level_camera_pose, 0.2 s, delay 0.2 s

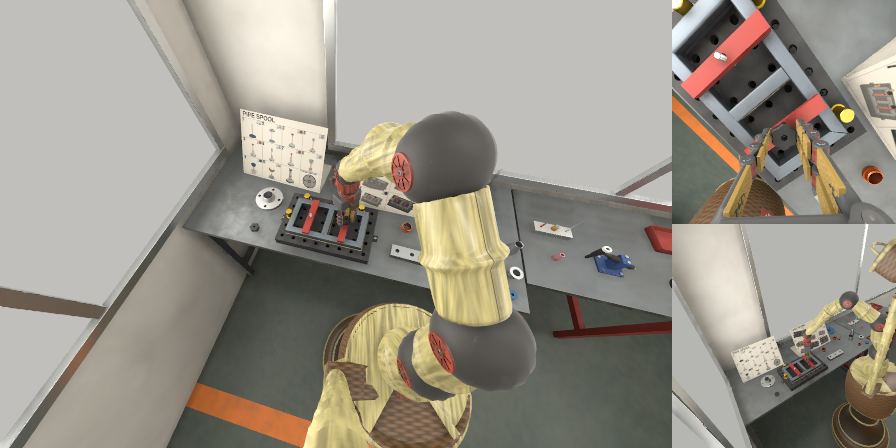R 40 779 459, 0 100 -1, 78 0 63, 39. Base. Camera 891, 0 87 49, 100 0 0
R510695365500600499578500563039 B500500500

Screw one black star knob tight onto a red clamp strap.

R510695365500600500586500552052
